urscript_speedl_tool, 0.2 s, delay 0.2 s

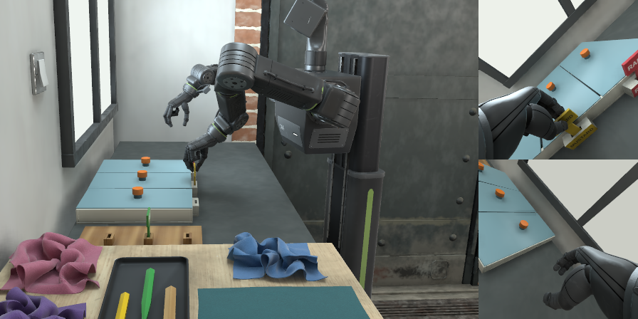R -216 349 1875, 0 100 -1, -93 0 -36, 39, tips 13 13 104, 20 65 105, 6 66 105, -9 34 55, -18 33 50. L -123 420 1523, -10 99 -1, 99 10 8, 0, tips 14 -33 104, 22 -45 105, 8 -45 105, -9 -36 47, -18 -35 43. Base. Camera 501, 1 25 97, 100 -3 0

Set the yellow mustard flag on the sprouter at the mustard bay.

speedl(in_tool([0.000, 0.000, 0.000, 0.00, 0.00, 0.00]), a=5) # right
rq_move(130) # right
set_thumb([0.000, 0.000, 0.000]) # right
set_index([0.000, 0.000, 0.000]) # right
set_middle([0.000, 0.000, 0.000]) # right
set_ring([0.000, 0.000, 0.000]) # right
set_little([0.000, 0.000, 0.000]) # right
speedl(in_tool([0.001, 0.002, 0.016, 0.00, 0.00, 0.00]), a=5) # left
rq_move(255) # left
set_thumb([0.000, 0.000, 0.000]) # left
set_index([0.000, 0.000, 0.000]) # left
set_middle([0.000, 0.000, 0.000]) # left
set_ring([0.000, 0.000, 0.000]) # left
set_little([0.000, 0.000, 0.000]) # left
set_base([0.000, 0.000, 0.00])
